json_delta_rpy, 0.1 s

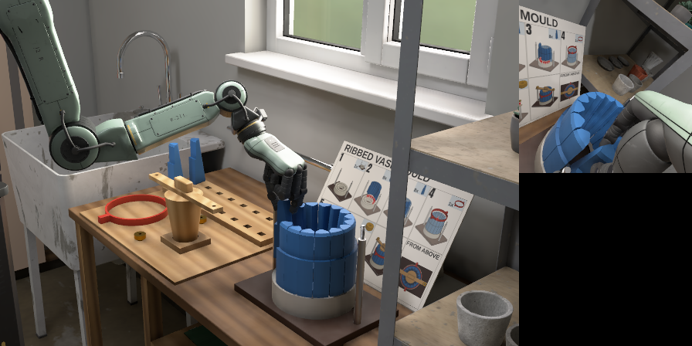R 436 -391 224, 0 -5 -100, 3 -100 5, 10, tips 19 34 148, 21 74 150, 9 54 76, -13 52 68. Camera -701 -1155 814, 75 56 -35, 59 -80 0

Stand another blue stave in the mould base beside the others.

{"arm": {"position": {"x": -0.1, "y": -0.3, "z": 0.2}, "rotation": {"roll": -0.1, "pitch": 0.0, "yaw": 0.1}, "grip": 0.00}}
